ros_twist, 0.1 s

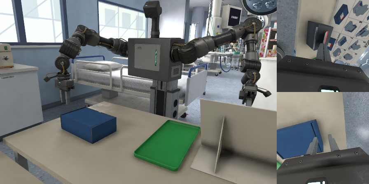R 643 -147 138, 1 0 -100, 7 -100 0, 35. L 126 632 137, 70 19 -69, 66 18 73, 0. Base. Camera 1108 770 459, -73 -63 -27, -65 76 2

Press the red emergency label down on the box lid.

right_twist: {linear: {x: 0.000, y: 0.000, z: 0.000}, angular: {x: 0.00, y: 0.00, z: 0.00}}
right_gripper: {position: 0.035}
left_twist: {linear: {x: 0.026, y: -0.002, z: 0.128}, angular: {x: -0.07, y: 0.24, z: 0.03}}
left_gripper: {position: 0.000}
cmd_vel: {linear: {x: 0.000, y: 0.000}, angular: {z: 0.00}}
